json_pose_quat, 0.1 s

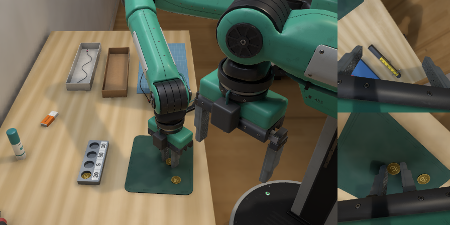R 462 -294 15, -1 0 -100, 0 100 0, 23. L 575 -55 305, 0 0 -100, 0 100 0, 110. Camera 905 127 688, -55 -53 -64, -69 72 0
{"right": {"position": [0.462, -0.294, 0.015], "rotation": [0.005, -0.001, -1.000, 0.000], "gripper": 0.023}, "left": {"position": [0.575, -0.055, 0.305], "rotation": [0.001, 0.000, -1.000, -0.001], "gripper": 0.110}}

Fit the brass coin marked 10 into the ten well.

{"right": {"position": [0.464, -0.298, 0.034], "rotation": [0.007, -0.001, -1.000, -0.001], "gripper": 0.019}}
